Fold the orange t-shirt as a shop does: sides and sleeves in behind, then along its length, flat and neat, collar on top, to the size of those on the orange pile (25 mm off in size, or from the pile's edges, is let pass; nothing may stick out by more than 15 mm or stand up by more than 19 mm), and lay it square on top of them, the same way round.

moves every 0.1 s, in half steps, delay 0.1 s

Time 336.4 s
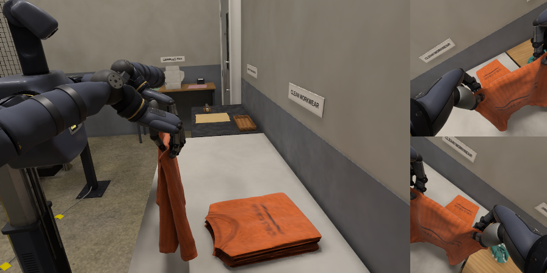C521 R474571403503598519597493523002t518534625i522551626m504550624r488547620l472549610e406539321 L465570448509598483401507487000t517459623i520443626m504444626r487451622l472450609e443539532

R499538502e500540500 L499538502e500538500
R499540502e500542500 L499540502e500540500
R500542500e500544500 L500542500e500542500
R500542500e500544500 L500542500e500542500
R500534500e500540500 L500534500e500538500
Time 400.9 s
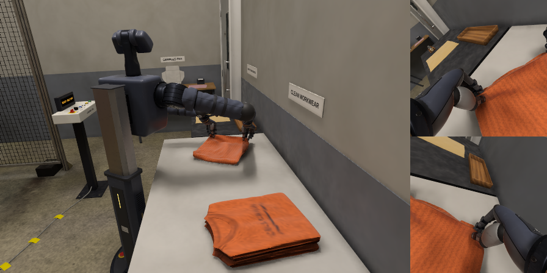C521 R557658644486599506541500591000t517535624i520550626m508547626r487547622l472549609e543586543 L508658663514599493459499409000t516465625i522450626m503451626r487453622l472451609e410600653

R494454485496500502500 L494452485496500502500e499466520
R493452484496498502500 L493452484e499470517
R493452481 L491452482496500502500e500476513
R493452481499500502500 L493452481e501472514
R491456479496500502500 L493456481e502472513
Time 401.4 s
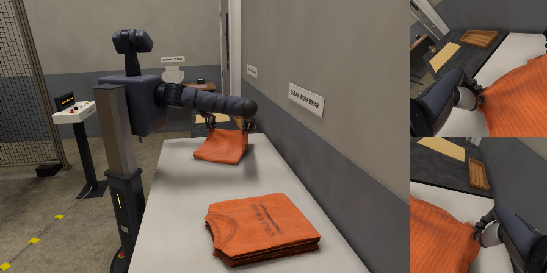C521 R556645639485599503540503591000t517535624i520550626m508547626r487547622l472549609e545580537 L506645659513599490459496409000t516465625i522450626m503451626r487453622l472451609e410593657

R491458479 L491458479499500502500
R491462482 L493462481
R491466482 L493468481
R493472484 L493472484
R494478485 L495476488
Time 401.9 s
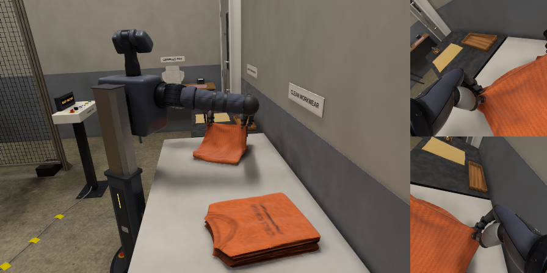C521 R553634634484599502541505591000t517535624i520550626m508547626r487547622l472549609e545575531 L504634653512599489459495409000t516465625i522450626m503451626r487453622l472451609e410588660

R496488492 L496486492
R498496499499500502500
hold
hold
hold
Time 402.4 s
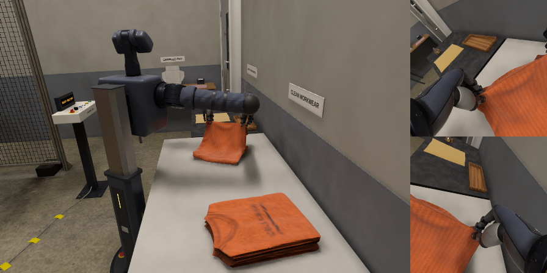C521 R553631632483599501541506591000t517535624i520550625m508547626r487547622l472549609e545574529 L503630651512599489459495409000t516465625i522450626m503451626r487453622l472451609e410587660

hold
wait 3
R499486489 L499486489499500502500
R497470476 L498472477
R497458466501502498500 L497460466e509474502
R497454461 L497454461e513450506
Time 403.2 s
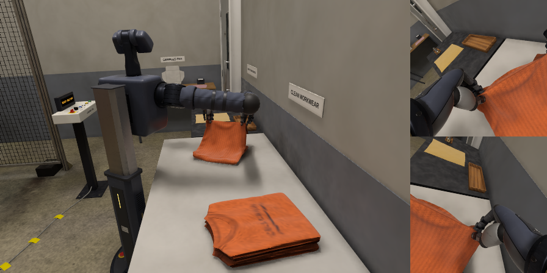C521 R552628629484599501540506591000t517535624i520550625m508547626r487547622l472549609e545572526 L503628649511599489459494409000t516465625i522450626m503451626r487453622l472451609e411586660

R498454459 L498452459e516434506
R498454462 L497454461e516432503
R499460467 L497460466e513440500
R498468475 L498468475e510460498
R497482485 L499482486
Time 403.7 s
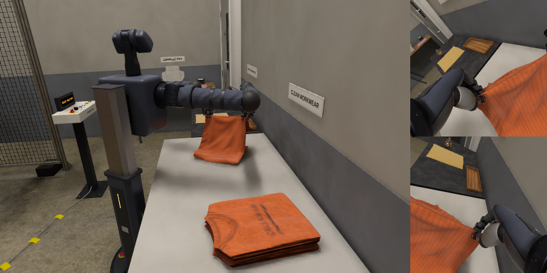C521 R552616619484599502541505591000t517535624i520550626m508547626r487547622l472549609e543567516 L502616638512599489459495409000t516465625i522450626m503451626r487453622l472451609e415570660

R498494496 L498494496498500499500
hold
L500500503
hold
hold
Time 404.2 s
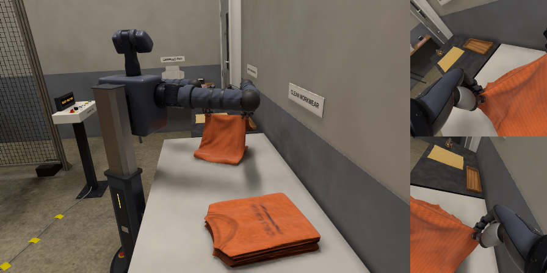C521 R552613617484599502541505591000t517535624i520550626m508547626r487547622l472549609e543566514 L502613637512599488459494409000t516465625i522450626m503451626r487453622l472451609e416568660

hold
R498500499
hold
hold
hold
B495500500
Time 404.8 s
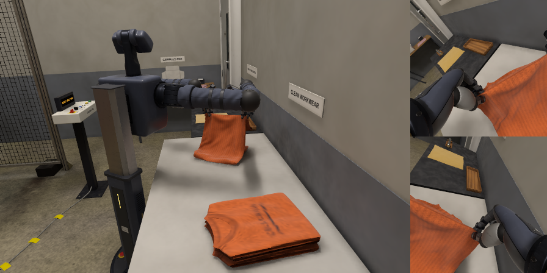C521 R552613617484599502541505591000t517535624i520550626m508547626r487547622l472549609e543566514 L502613637512599488459494409000t516465625i522450626m503451626r487453622l472451609e416568660

B487500500
B477500500
B467500499
B458500498
B450500499
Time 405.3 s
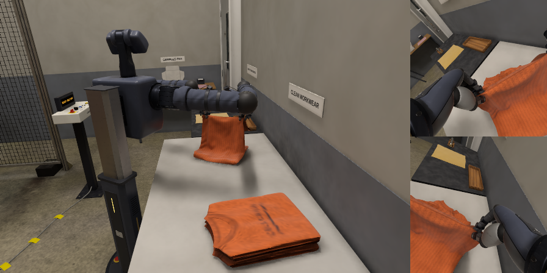C521 R546614607484599501541505591000t517535624i520550626m508547626r487547622l472549609e538566506 L496613627512599488459494409000t516465625i522450626m503451626r487453622l472451609e411568652

B444500499
B439500499
B436500500
B434500500
B434500500
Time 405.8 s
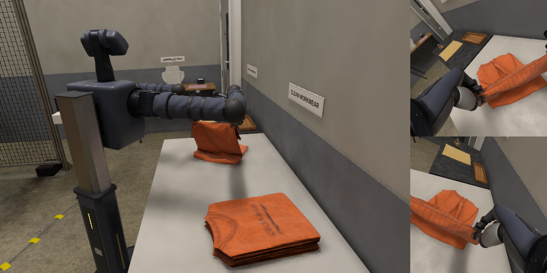C521 R530613578484599502541505591000t517535624i520550626m508547626r487547622l472549609e522566478 L480613598512599488459494409000t516465625i522450626m503451626r487453622l472451609e396568624

B435500500
B438500500
B443500500
B449500500
B456500500
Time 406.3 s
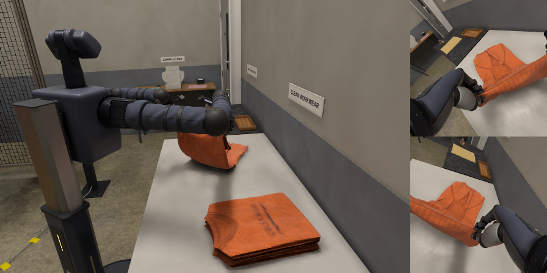C521 R513613548484599502541505591000t517535624i520550626m508547626r487547622l472549609e505566447 L463613567512599489459494409000t516465625i522450626m503451626r487453622l472451609e378568594

B465500500
B474500500
B484500500
B493500500
hold
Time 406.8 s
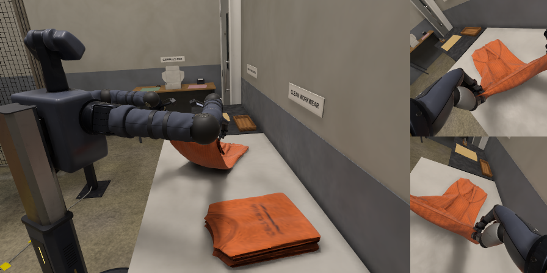C521 R505613534484599502541505591000t517535624i520550626m508547626r487547622l472549609e497566432 L456613554512599489459495409000t516465625i522450626m503451626r487453622l472451609e370568578

hold
hold
hold
hold
hold
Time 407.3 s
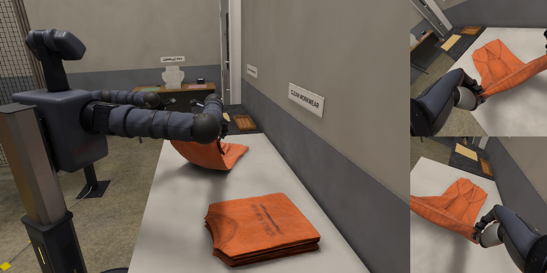C521 R505613535484599502541505591000t517535624i520550626m508547626r487547622l472549609e496566432 L456613554512599488459494409000t516465625i522450626m503451626r487453622l472451609e370568578

hold
hold
hold
hold
R496508489 L496508489
R492520478499498502500 L494520476
